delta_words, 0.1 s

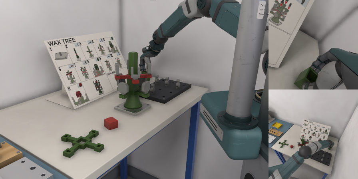R 64 369 1311, 0 100 0, -44 0 90, 32, tips 15 23 124, 21 70 125, 4 71 126. Base. Camera 1220, 0 34 94, 100 -1 0

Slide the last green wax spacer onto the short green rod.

R left 1 up 23 near 3 tipaway 0 close 15t501508499i500494499m500497499 B500500500
